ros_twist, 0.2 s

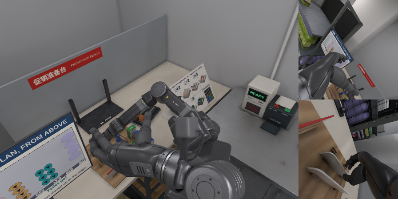R 599 -137 955, 52 -16 -84, 29 96 0, 20, tips 15 29 125, 24 65 125, 6 65 125, -10 40 66, -22 39 59. L 140 182 1667, 64 -75 -18, -74 -66 11, 96, tips 15 12 123, 21 -106 124, 4 -106 125, -13 -107 122, -28 -104 102. Base. Camera -58 431 1999, 35 -68 -65, -91 -41 -6

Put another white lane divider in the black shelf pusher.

right_twist: {linear: {x: 0.021, y: -0.006, z: -0.073}, angular: {x: 0.00, y: 0.00, z: 0.00}}
right_gripper: {position: 0.020}
right_thumb: {thumb_x: 0.000, thumb_y: 0.000, thumb_z: 0.000}
right_index: {index_x: 0.000, index_y: 0.000, index_z: 0.000}
right_middle: {middle_x: 0.000, middle_y: 0.000, middle_z: 0.000}
right_ring: {ring_x: 0.000, ring_y: 0.000, ring_z: 0.000}
right_little: {little_x: 0.000, little_y: 0.000, little_z: 0.000}
left_twist: {linear: {x: 0.003, y: 0.000, z: 0.000}, angular: {x: 0.00, y: 0.00, z: 0.00}}
left_gripper: {position: 0.096}
left_thumb: {thumb_x: 0.000, thumb_y: 0.000, thumb_z: 0.000}
left_index: {index_x: 0.000, index_y: 0.000, index_z: 0.000}
left_middle: {middle_x: 0.000, middle_y: 0.000, middle_z: 0.000}
left_ring: {ring_x: 0.000, ring_y: 0.000, ring_z: 0.000}
left_little: {little_x: 0.000, little_y: 0.000, little_z: 0.000}
cmd_vel: {linear: {x: 0.000, y: 0.000}, angular: {z: 0.00}}
